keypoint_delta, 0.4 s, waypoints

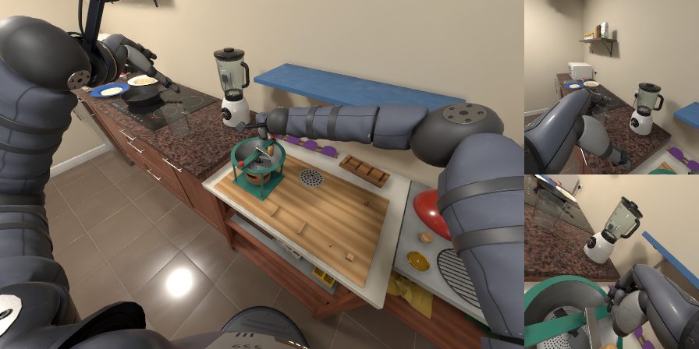R -4 383 563, -8 94 33, -22 -34 92, 0, tips 21 44 80, 18 48 125, 6 44 74, -10 40 66, -22 39 60. L -233 133 452, 40 63 66, 62 34 -70, 96, tips 15 12 123, 21 -106 124, 4 -106 125, -13 -107 122, -28 -104 102. Base. Camera 1483, 0 73 69, 100 0 0

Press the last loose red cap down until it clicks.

R549522553502500502503500502t500500500i500501500m500500500r500500500l500499500 L500500499 B500500500
